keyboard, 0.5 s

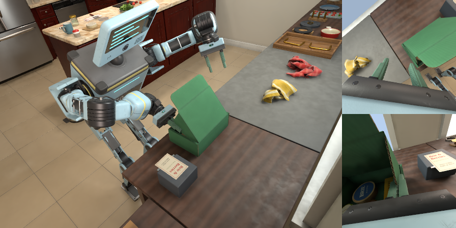R -29 695 733, 71 31 -64, -67 1 -74, 3. L 166 521 946, 25 90 -37, -97 26 -4, 55. Base. Camera 803, -6 64 77, 99 10 0

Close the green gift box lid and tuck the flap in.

R> z2 L> a46 r10 s100 i14 e27 l6 z41
